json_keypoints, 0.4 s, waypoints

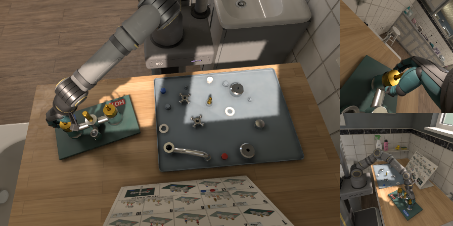R 450 -369 930, 0 2 -100, -5 -100 -2, 45, tips 13 10 104, 20 68 105, 6 68 105. Base. Camera 747 -15 1600, -42 0 -91, 7 100 -3
{"arm": {"points": [451.0, -370.7, 1049.8, 452.1, -336.3, 930.3, 448.9, -401.1, 929.3], "thumb": [12.5, 10.4, 104.3], "index": [20.0, 67.7, 105.3], "middle": [5.5, 68.0, 105.1]}, "base": [0.0, 0.0, 0.000]}

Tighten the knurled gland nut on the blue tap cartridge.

{"arm": {"points": [451.2, -368.4, 1049.0, 426.6, -344.7, 929.4, 473.6, -389.8, 928.6], "thumb": [12.5, 10.6, 104.3], "index": [20.0, 67.8, 105.3], "middle": [5.5, 68.1, 104.5]}, "base": [0.1, 0.0, 0.000]}
